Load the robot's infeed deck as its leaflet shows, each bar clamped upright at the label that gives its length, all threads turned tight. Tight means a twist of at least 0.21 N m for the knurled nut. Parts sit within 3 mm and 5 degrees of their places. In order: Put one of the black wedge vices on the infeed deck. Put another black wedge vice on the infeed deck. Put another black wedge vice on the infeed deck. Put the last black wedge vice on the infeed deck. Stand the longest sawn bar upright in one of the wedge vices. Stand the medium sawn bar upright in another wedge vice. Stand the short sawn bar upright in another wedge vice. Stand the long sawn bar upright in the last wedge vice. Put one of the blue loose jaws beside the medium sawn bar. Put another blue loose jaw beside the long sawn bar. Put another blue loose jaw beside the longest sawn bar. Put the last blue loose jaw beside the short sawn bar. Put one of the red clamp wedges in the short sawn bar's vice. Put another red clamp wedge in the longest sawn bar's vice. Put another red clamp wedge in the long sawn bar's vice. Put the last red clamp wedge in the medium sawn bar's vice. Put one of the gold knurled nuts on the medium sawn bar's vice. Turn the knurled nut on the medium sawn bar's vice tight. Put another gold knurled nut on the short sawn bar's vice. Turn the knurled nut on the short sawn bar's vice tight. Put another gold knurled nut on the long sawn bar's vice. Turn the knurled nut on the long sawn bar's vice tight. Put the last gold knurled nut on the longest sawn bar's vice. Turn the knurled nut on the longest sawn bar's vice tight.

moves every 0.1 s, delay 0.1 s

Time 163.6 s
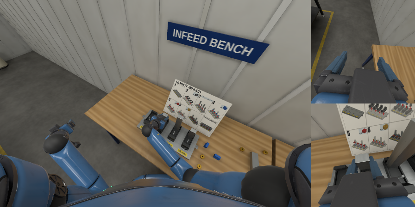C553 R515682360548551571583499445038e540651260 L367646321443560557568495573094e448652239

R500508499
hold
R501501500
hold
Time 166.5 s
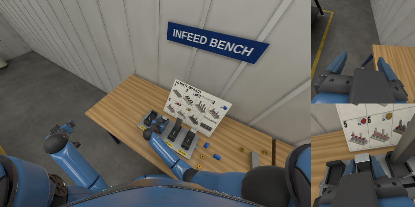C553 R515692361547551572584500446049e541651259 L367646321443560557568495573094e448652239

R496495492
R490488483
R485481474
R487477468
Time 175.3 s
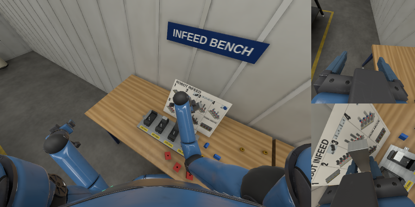C553 R556654362551580530517525405038e544647277 L367646321443560557568495573094e448652239

R438505523500475484500
R436507516502476485500
R435510507502477486500
R435512501503479487500
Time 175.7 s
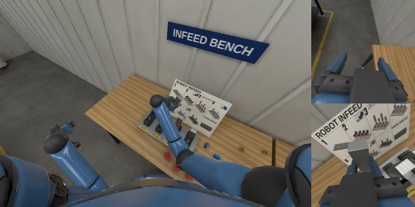C553 R529657372556568548555513417038e533644279 L367646321443560557568495573094e448652239

R437515497504481488500
R440518495504482489500
R449522495503486491500
R462526497503490494500
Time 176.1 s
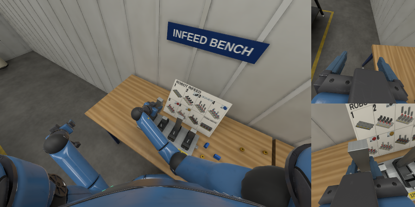C553 R501664372551555567578503438038e525644275 L367646321443560557568495573094e448652239

R481529502502494497500
R496528506
R503520507
R504510504500500501500
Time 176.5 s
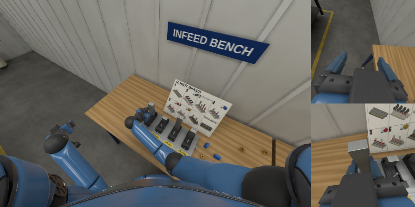C553 R490676372547549573584499446038e521642275 L367646321443560557568495573094e449652239

R502504501
hold
R500499500
hold
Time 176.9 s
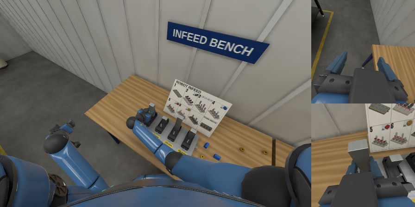C553 R491679373547550573584500446038e521642276 L367646321443560557568495573094e448652239

hold
hold
R501500500
R501502500
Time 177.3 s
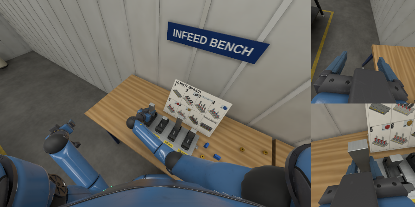C553 R491679374547550573584500446038e521642276 L367646321443560557568495573094e448652239

R501503501
R501503502
R502503502
R502504502501500499500
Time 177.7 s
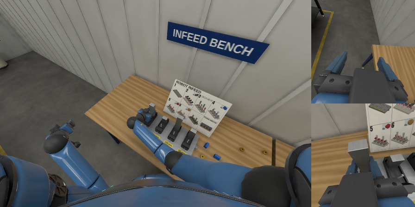C553 R492681375547550573584500446038e521642276 L367646321443560557568495573094e448652239

R502504502
R501503502
R501503501
R500504500
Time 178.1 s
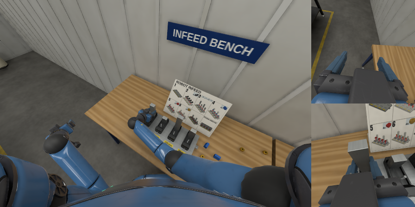C553 R492683376547549573584499446038e521641277 L367646321443560557568495573094e448652239

R500504500
R500504500
hold
hold
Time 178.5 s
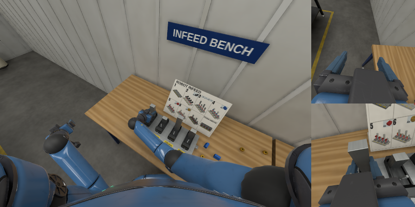C553 R492685376547549573584499446038e520641278 L367646321443560557568495573094e448652239

R501502500500500500511
hold
hold
hold
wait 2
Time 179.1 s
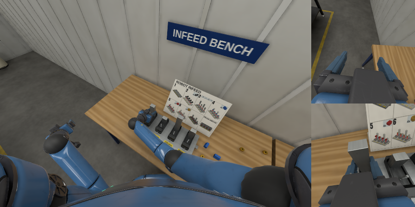C553 R492685376547549573584500446047e520641278 L367646321443560557568495573094e448652239

hold
R500499499
hold
hold
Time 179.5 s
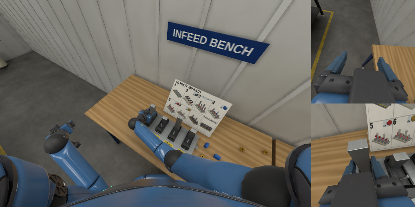C553 R493685376547549573584500446049e520641278 L367646321443560557568495573094e448652239

hold
R499499499
R497497496
R493493489
R490488483
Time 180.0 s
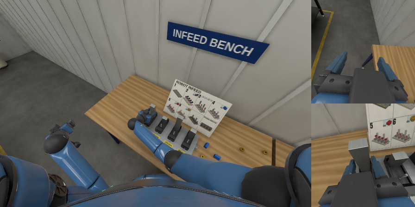C553 R492685374547549573584500446049e520641277 L367646321443560557568495573094e448652239

R491487480
R494487478
R501489476
R507491475500501500513
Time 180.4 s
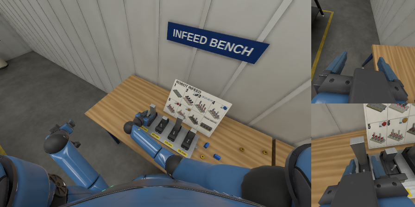C553 R488679365547549573584500446049e522643272 L367646321443560557568495573094e448652239

R509496476
R508500479500500500500
R505501486
R503501493
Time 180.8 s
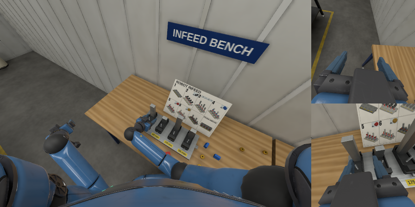C553 R492678355547550573584500446062e527647265 L367646321443560557568495573094e448652239

R501501497
hold
hold
hold
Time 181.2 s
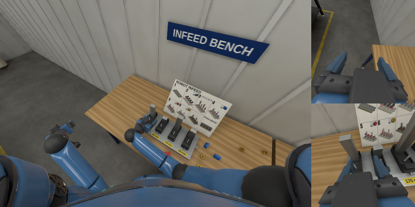C553 R492678354547549573584500446062e529648264 L367646321443560557568495573094e448652239

hold
B499504495
B498512486
B496520476
B495527467
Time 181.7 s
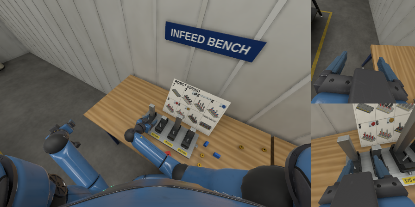C553 R491678354547550573584500446062e528648264 L366645321443560557568495573094e448652239

B494534459
B494540453
B494543448
B494545445
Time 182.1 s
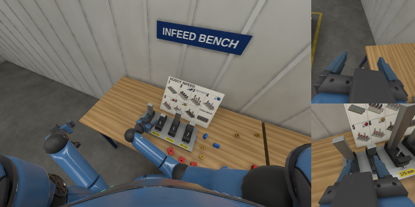C553 R492678354547549573584500446062e530648265 L367646321443560557568495573094e450652239

B493546444
R500500501 B493545446
B494542449
B494538454
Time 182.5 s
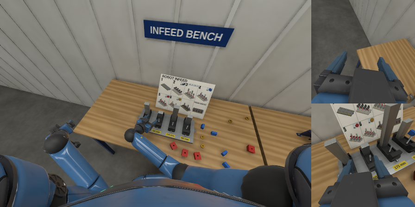C553 R492678354547549573584500446062e530648265 L367646321443560557568495573094e451652239

B494532460
B495526468
B497518477
B498510488
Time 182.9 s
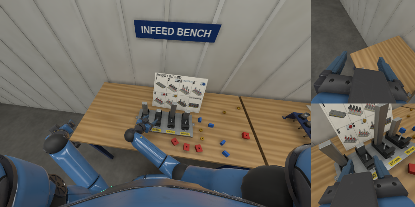C553 R492678354547549573584500446062e530648265 L367646321444560557568495573094e450652239

hold
hold
hold
hold
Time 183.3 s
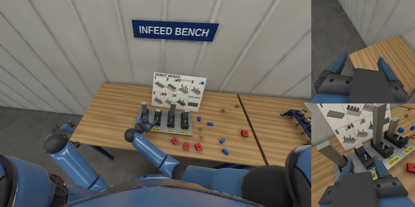C553 R492678354547549573584500446062e528648264 L367646321443560557568495573094e448652239

hold
hold
R502500499
R508500497498501500500
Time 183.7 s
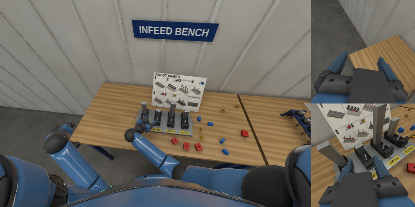C553 R492678354547549573584500446062e529648264 L367646321443560557568495573094e449652239

R520501492496503499500
R531503487494505499500
R544504481490507500500
R553504477487509500500
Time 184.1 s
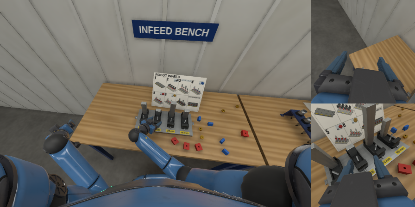C553 R502679350551554566581495442062e533649262 L367646321443560557568495573094e448652239

R558504475484510501500
R559504474483511502500
R558503473484510504500
R558502473484510506500
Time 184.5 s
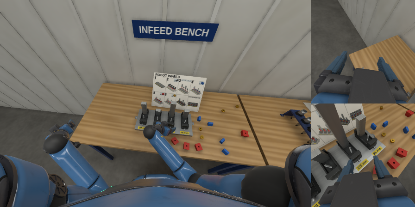C553 R528681339558569544572482433062e544652255 L367646321443560557568495573094e448652239

R558502473485509508500
R557501474486509509500
R556500474488508511500
R556498475491507512500
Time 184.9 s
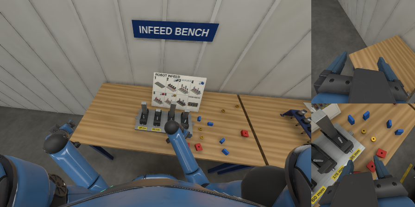C553 R553681328551584520566476429062e552652246 L367646321443560557568495573094e448652239

R556498476493506512500
R555498476496505512500
R555500477498504511500
R556502478500504510500
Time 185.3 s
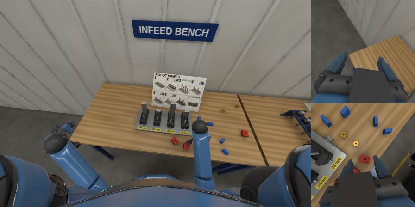C553 R577681317535593508565483426062e552652237 L367646321443560557568495573094e448652239

R557506479502503509500
R556510479504502507500
R554516481504502505500
R550520483504502504500
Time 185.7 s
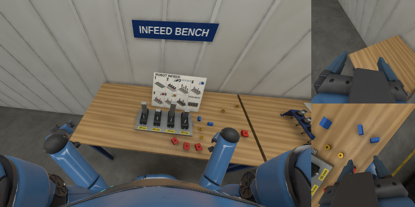C553 R601684308522597511564494423062e546652237 L367646321444560557568495573094e448652239

R539521488503502502500
R527520493502501500500
R514515497
R506508500
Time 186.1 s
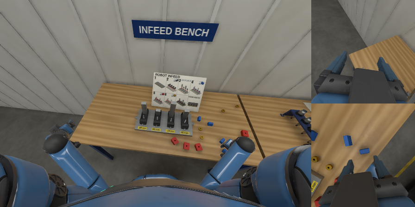C553 R615693303518597514562500422062e546652242 L367646321443560557568495573094e448652239

R502504501
hold
hold
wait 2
R501504500
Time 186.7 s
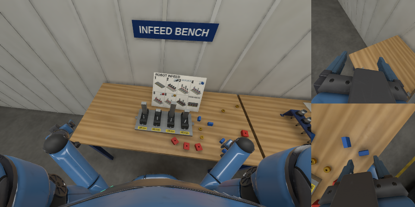C553 R616695303519597514562499422062e547652242 L367646321443560557568495573094e448652239

R502510500501500501500
R504516500
R506521501500501500500
R505521502
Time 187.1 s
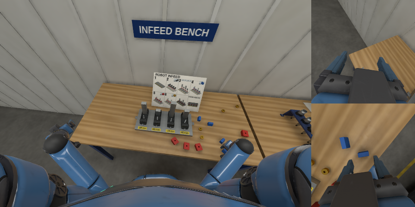C553 R617699303518597515562500422062e547652243 L367646321443560557568495573094e448652239

R504518503
R502512502
R501506501
R500502500
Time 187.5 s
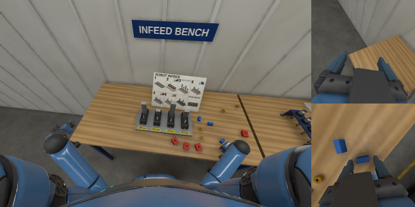C553 R619707304519597515562500421062e548652244 L367646321443560557568495573094e448652239

hold
hold
R500500500500500500460
R500500500500500500460
R500500500500500500460
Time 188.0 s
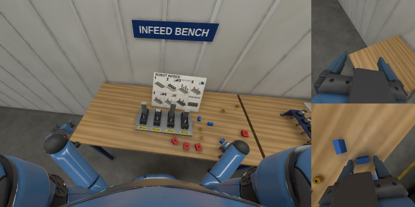C553 R619707305519597515562500421062e548652244 L367646321443560557568495573094e448652239

R500500500500500500460
R500500500500500500460
R500500500500500500490
R500500500500500500490
R500500500500500500490
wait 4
R500498499
R500496500
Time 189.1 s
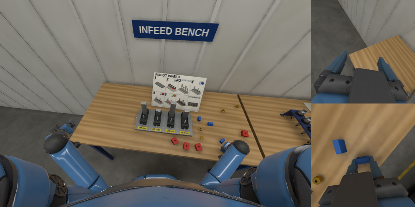C553 R619707305519597515562500421038e548652244 L367646321443560557568495573094e448652239

R500490500
R500485500
R498480501
R496478504501499500500
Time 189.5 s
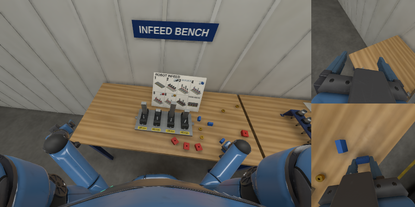C553 R619704304519597515562500421038e548652244 L367646321443560557568495573094e448652239

R492481508500498500500
R487484512500496500500
R480485517500494500500
R474486522500492501500
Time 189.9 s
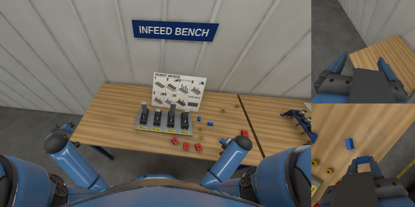C553 R616695308519597516564500423038e548652244 L367646321443560557568495573094e448652239

R467487527500490501500
R463487531500488500500
R460487533500486500500
R459486533500485501500
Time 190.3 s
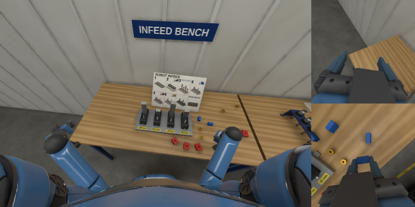C553 R602690319516597517575499433038e550652244 L367646321443560557568495573094e448652239

R460485533500484501500
R462483535501484501500
R462482535500484501500
R462482535500484501500
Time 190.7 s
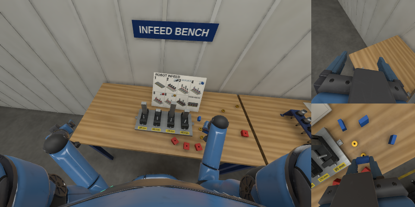C553 R584683334511597521588500453038e553652250 L367646321443560557568495573094e448652239

R462485535500485500500
R463488533500486500500
R467491530500488501500
R472496528501491501500
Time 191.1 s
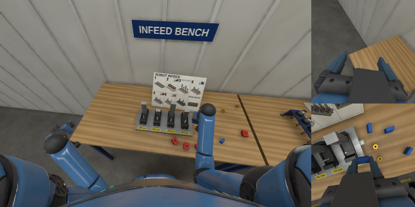C553 R568677349507597522597499474038e554651263 L367646321443560557568495573094e448652239

R478502524501493500500
R484506519500494500500
R491512515500496501500
R495518513501497501500
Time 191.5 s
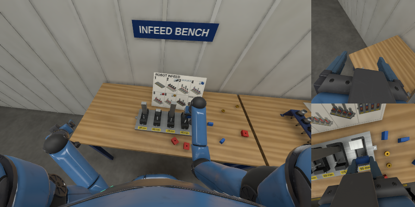C553 R557678359504597522599500485038e553649271 L367646321443560557568495573094e448652239

R499524510
R501526506
R501522503
R501516501
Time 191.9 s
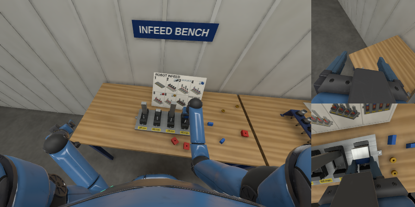C553 R556688364502597523599501488038e552648273 L367646321443560557568495573094e448652239

R501510499
R500505499
hold
R500499500
